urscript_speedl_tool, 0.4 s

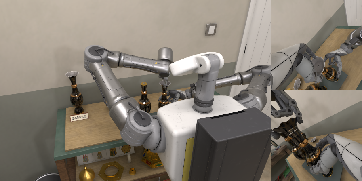R 162 691 1085, -75 38 -54, -58 0 81, 61, tips 12 10 134, 26 86 135, 7 89 135, -11 47 60. L 160 553 1081, -1 100 -1, -8 -1 -100, 36, tips 13 -14 134, 17 -86 135, 7 -47 73, -11 -44 64. Base. Camera 1593, -1 48 88, 100 3 0

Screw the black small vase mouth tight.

speedl(in_tool([0.000, 0.000, 0.000, 0.00, 0.00, 0.00]), a=5) # right
rq_move(140) # right
set_thumb([0.000, 0.002, -0.002]) # right
set_index([0.000, 0.000, 0.000]) # right
set_middle([0.000, 0.000, 0.000]) # right
set_ring([0.000, 0.000, 0.000]) # right
speedl(in_tool([-0.002, 0.003, -0.001, 0.00, -0.01, 1.95]), a=5) # left
rq_move(204) # left
set_thumb([-0.002, 0.000, 0.002]) # left
set_index([0.000, 0.000, 0.000]) # left
set_middle([0.000, -0.003, -0.012]) # left
set_ring([0.000, -0.003, -0.007]) # left
set_base([0.000, 0.000, 0.000])
